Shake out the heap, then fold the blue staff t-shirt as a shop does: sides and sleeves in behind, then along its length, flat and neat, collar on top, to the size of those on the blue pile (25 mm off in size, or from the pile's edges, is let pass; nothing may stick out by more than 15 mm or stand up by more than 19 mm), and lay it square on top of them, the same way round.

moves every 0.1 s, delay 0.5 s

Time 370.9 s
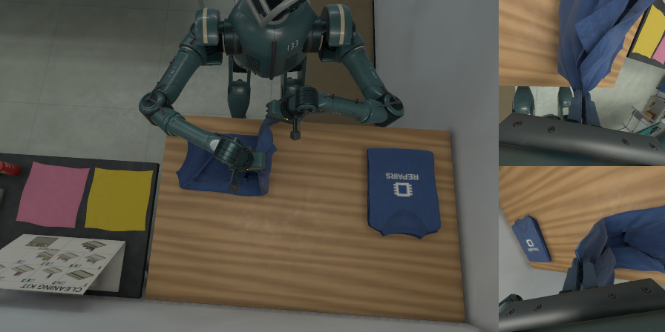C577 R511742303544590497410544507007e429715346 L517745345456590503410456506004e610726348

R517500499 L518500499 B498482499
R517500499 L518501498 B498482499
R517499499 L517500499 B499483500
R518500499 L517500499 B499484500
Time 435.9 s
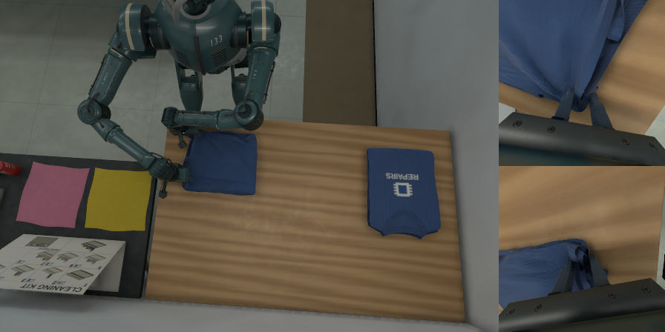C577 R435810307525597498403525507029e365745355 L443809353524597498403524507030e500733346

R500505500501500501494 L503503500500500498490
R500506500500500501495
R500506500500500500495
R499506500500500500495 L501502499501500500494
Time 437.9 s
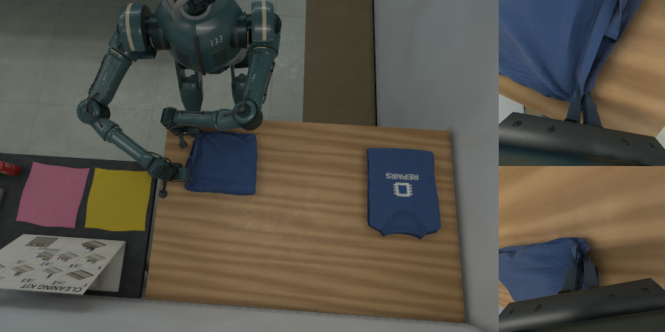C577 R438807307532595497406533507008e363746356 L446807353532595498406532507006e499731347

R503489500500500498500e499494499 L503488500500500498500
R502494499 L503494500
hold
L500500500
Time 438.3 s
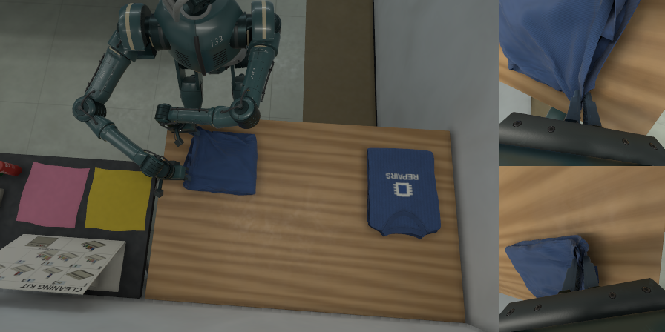C577 R438799307538593497408538507008e361743357 L446798353538592497408538507006e497727347

hold
hold
hold
hold
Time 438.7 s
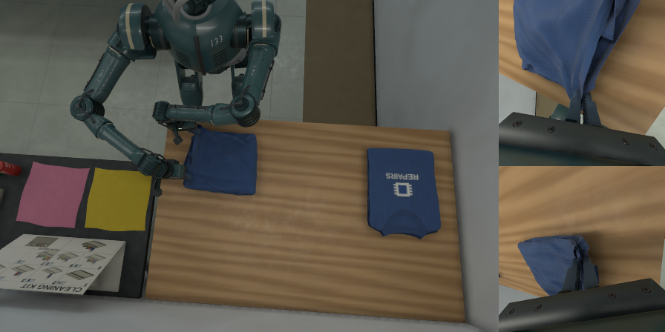C577 R440793307540591497409540507008e360741357 L448793353541591497409541506006e497723347

hold
R503495500 L502495500500501500500
R506489500499501499500 L505489500500501501500
R510482500499502499500 L509482499500501502500
R513478500500502498500 L512478499500502502500
R516476499500502498500 L514476499500502502500
R516477499500502499500 L514477499500502502500
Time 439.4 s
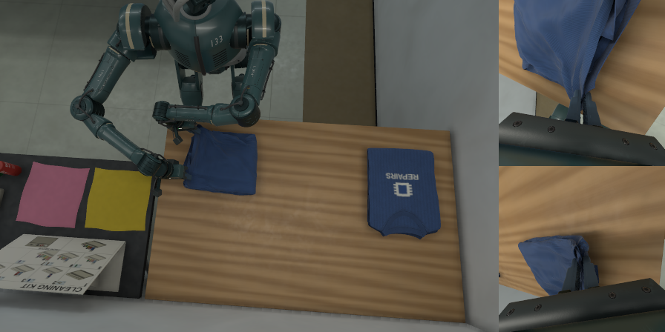C577 R440793307540591497409541507008e361741357 L448793353541591497409541507006e497723347

R516477499500502499500 L514478499500502502500
R516478499500502498500 L515479499501502502500e520484501
R517479499500502498500 L516480499501502502500e520479503
R518480499 L516481499500501502500e520476505
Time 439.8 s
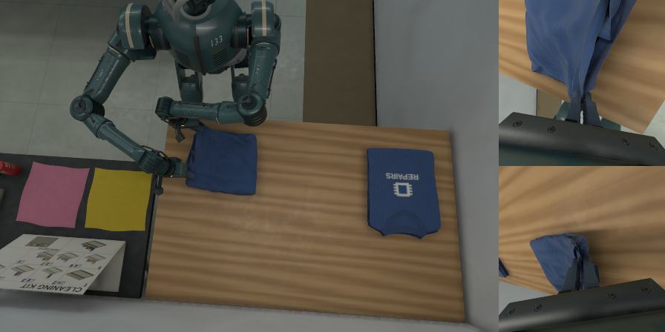C577 R444786306542591496410542508008e362739355 L451786352538592496408539509006e503719346

R519480499500500499500 L517482499500500502500e521481505
R519481499 L518482498501499502500e523487505
R520481498499499499500 L519483498501499502500
R521482498499499498500 L519484499500499502500
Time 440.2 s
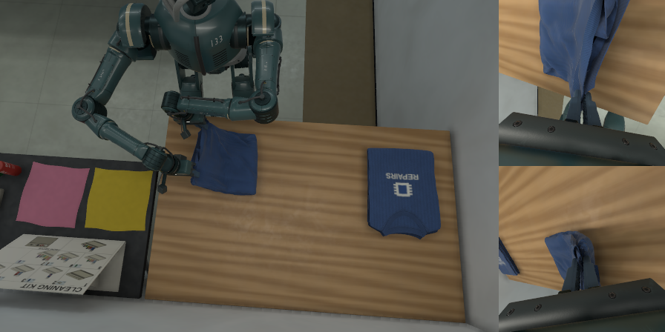C577 R451776306543590495411543511008e366735352 L458776352535594496407535512006e512712346

R521482499 L520484498500499502500
R521482499 L520484498500499502500
R522482498500499499500 L521485498501499502500
R523483498 L521485498501499503500
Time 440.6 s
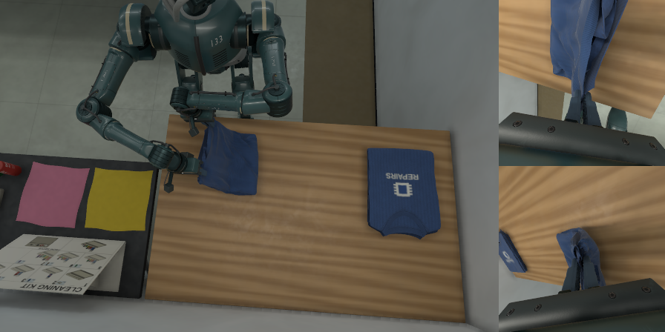C577 R460767305544590494411544512008e373731349 L466767351531595496406531512006e522704348

R522484498500499498500 L521485498
R522483499 L521485499500499502500
R523484499500499499500 L521486499500499502500
R525485499 L522487498500499502500
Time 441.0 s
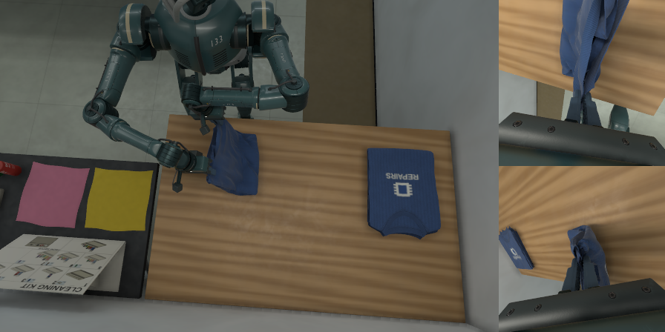C577 R469759304545589494412546510008e381727346 L475760351527596497405528511006e533701351

R525487498500499500500 L523488498500499502500e524491517
R525486498499499500500 L523488498500499502500e524486520
R524485499499499499500 L522486498500499502500e523491519
R522485499500499499500 L520486498500499502500
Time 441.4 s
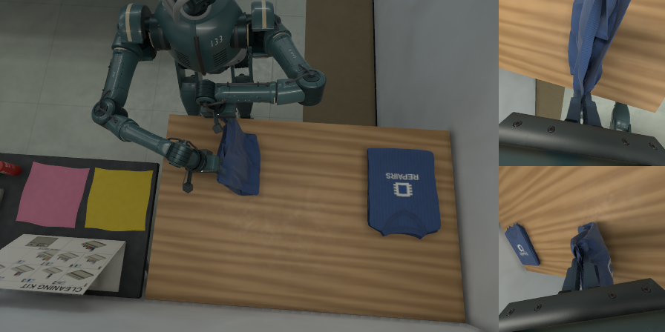C577 R479752303547588495412547509008e390723344 L484754350524597498403524510006e545700355

R519484498500499500500 L518485498500499501500
R517482499 L517483499501499501500
R515479500 L514481499501499502500e512492515
R513478500 L513479499e510487517
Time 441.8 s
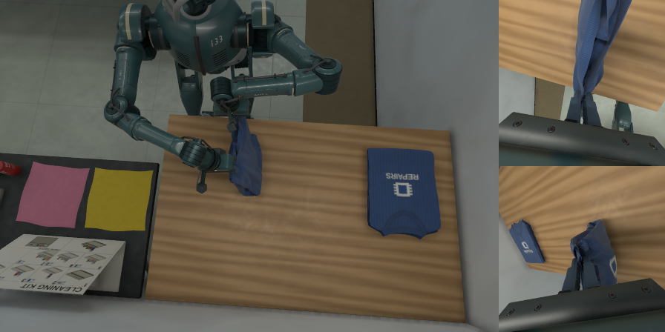C577 R490746303547588496412547508008e402718343 L494748349520598498402520509006e556697362

R511475499 L511477499500500501500e507488515
R509475499 L509476499500500501500e506488514
R507479500 L507480500500500501500e503488512
R505484500500499499500 L505485500500500501500e502491509
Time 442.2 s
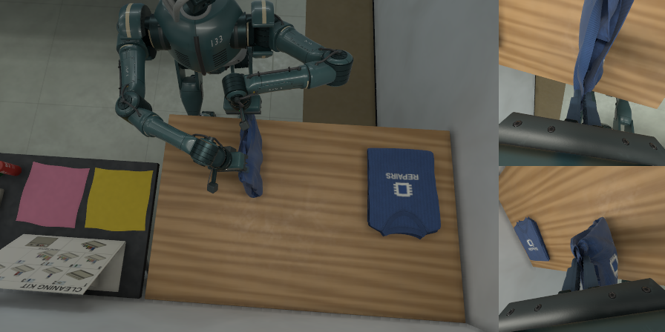C577 R498738302547588496412547507008e413713345 L502741349517598499402517507006e563696368

R502491499 L502492500e501495505
R500497500500500500500
hold
hold
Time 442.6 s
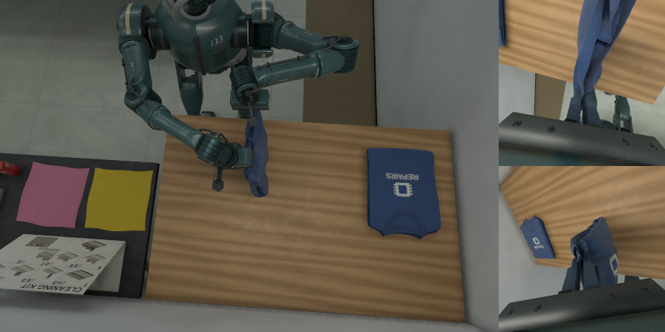C577 R503728301547588496412547507008e422706348 L506731348515599499401515507006e567691375

L500500500
hold
hold
hold
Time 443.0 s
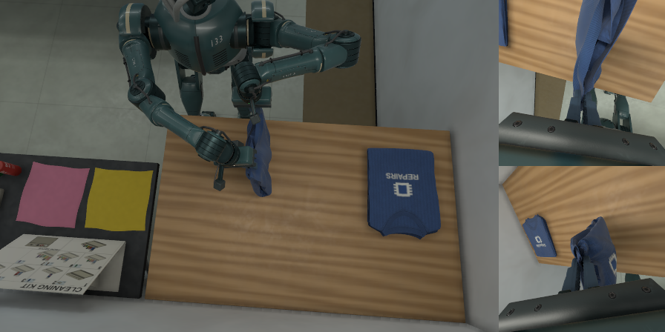C577 R504725302547588496412547506008e426703350 L507728348514599499401514507006e567688377

hold
hold
hold
hold
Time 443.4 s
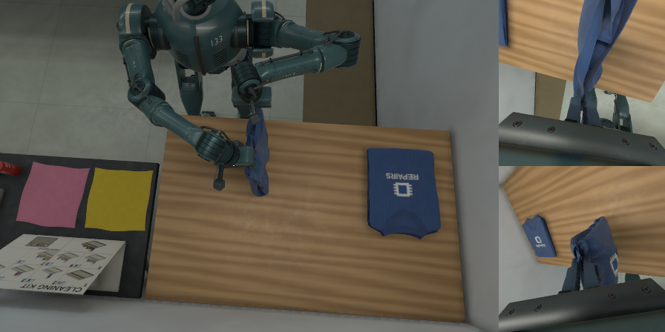C577 R503725302547588496412547506008e426703350 L507728348514599499401514507006e567688377

hold
hold
hold
hold
hold
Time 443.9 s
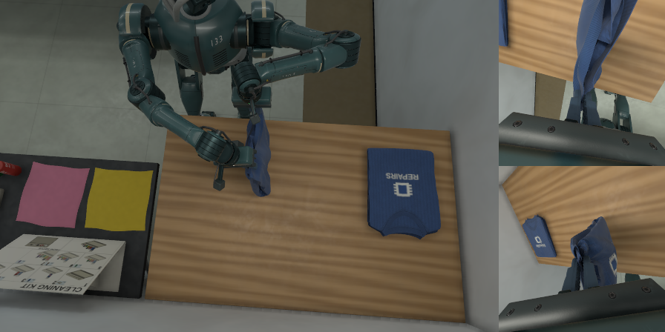C577 R503725302547588496412547506008e426703350 L507728348514599499401514507006e567688377

R498500500501503500500 L502500499500503500500
R495500500501506499500 L505500499500506499500e502497505
R492500500501509499500 L508500498500509498500e503494508
R490499501501511499500 L509499497500511498500e504498507
R490499502501512500500 L511499497500513498500e505502505
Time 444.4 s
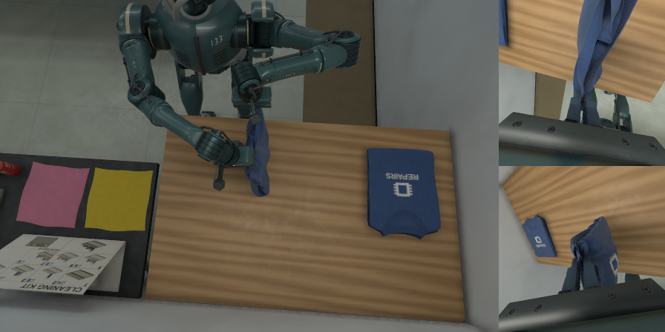C577 R503725302547588496412547506008e426703350 L507728348514599499401514507006e567688377

R491499502502512500500 L512500497500513497500e505500506
R492499502502513499500 L511500496499513497500e504497508
R492499502501513499500 L511500495499513497500e505500507
R492499503501513500500 L512500495500513497500e506504505
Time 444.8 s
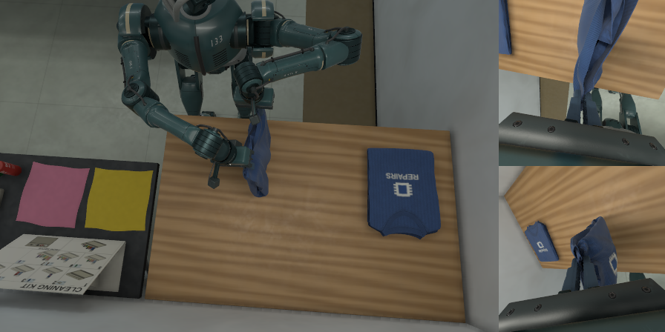C577 R501725302547588493413547516008e421704349 L509728347516599498403516518006e568687379

R494499503502513500500 L512500495500513498500e506505504
R495500503502513499500 L512500495500513498500
R496500503502512499500 L512499494500513497500
R496500504501512499500 L512499493499512497500e506502507
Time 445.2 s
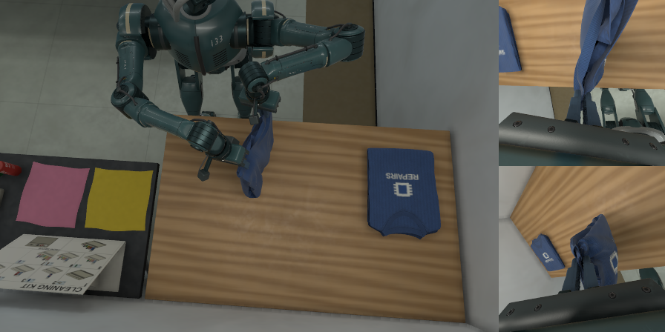C577 R497725303545588486418547533008e414704347 L514728346518598494409520536006e570687382

R496499505501513499500 L513500493499512497500e505499510
R497499506502513499500 L513500493499513497500e506501509
R497499506502513499500 L513500492499513498500
R497500506501513499500 L513500490499513498500
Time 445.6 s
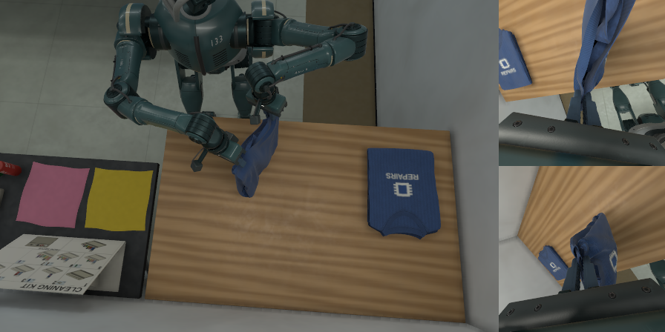C577 R494725304542588479426547549008e409703347 L520728343520597490418522553006e573689384

R498500507501513499500 L513500490499513497500
R499500508502513499500 L512499491499513497490
R499500508501513500500 L511499491499512497500
R500500508501512500500 L511500490499513497500
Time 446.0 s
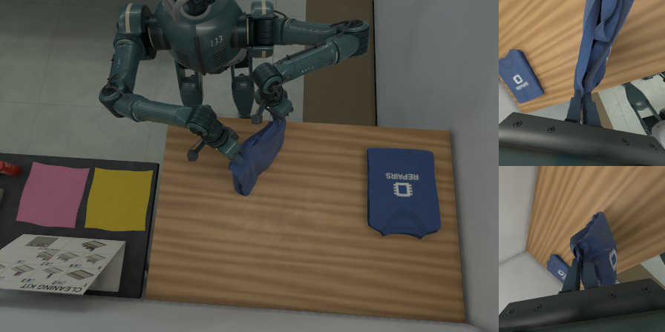C577 R493725306539588474438546563008e406701347 L525728340522596484431526568006e575690387

R500499508501512499500 L510500490499513498500
R501499508501513498500 L510500490499513498500
R501500508501513498500 L509500489499513497500
R501500508501513499500 L509500489498513497500
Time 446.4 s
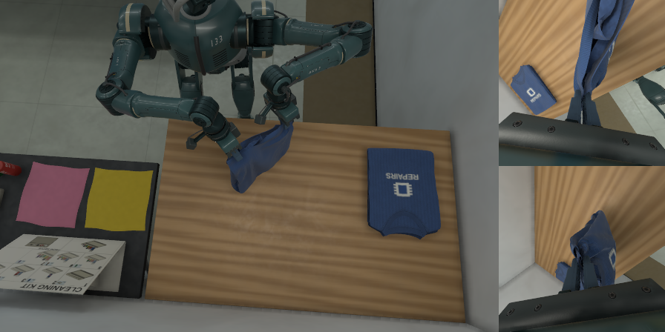C577 R492725309534589468452545575008e405699348 L531728336521595479447529579005e578693389

R501500509501513499500 L509500488498513498500
R502499510501513499500 L508499489499513498500e503503504
R503500510501513499500 L507499489499513497500e503502504
R502500509501513498500 L506500488498513497500e503503503
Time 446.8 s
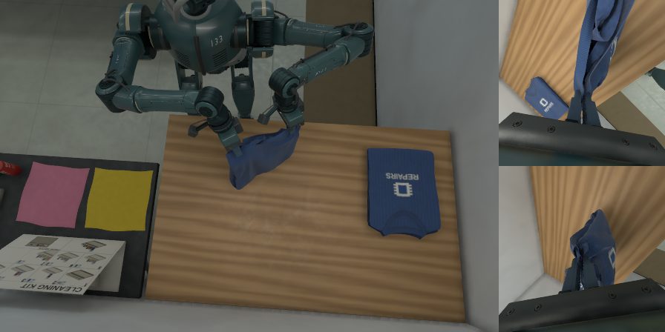C577 R492725313528589463467545583008e406696349 L535728331520594474464532588005e581696390

R503500509501513498500 L506500488498513498500
R503500509501513499500 L506500489498513498500
R504500509501513499500 L506500489498512498500
R505499509500512498500 L504500489498512498500
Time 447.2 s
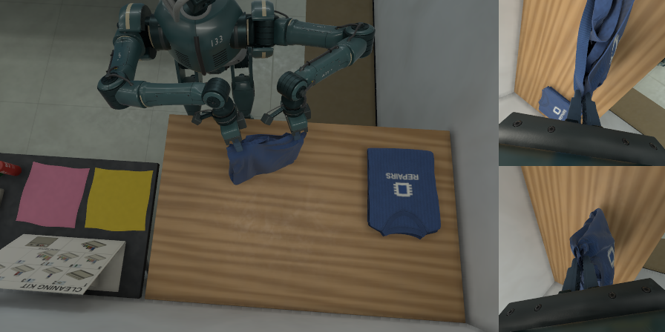C577 R493725316523589460482544588008e409694350 L538728327517593469480534592005e582699392

R505499509500512498500 L503499489498513498500
R506500510500513498500 L504499489498513498500
R508500510501513499500 L504500488498513498500
R508500510501513499500 L503500488497513498500
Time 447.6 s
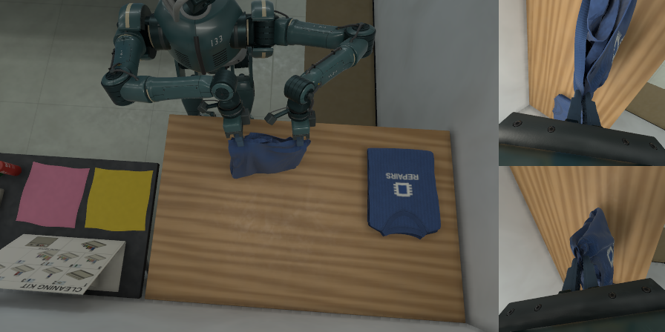C577 R494725321515589457503543590007e412691352 L541728321513592463502537593005e584701393

R507500509500513498500 L502500489497512498500
R506500507500510499500 L501500491498510499500
R505499505500507499500 L501500493499508499500
R503499503500504499500
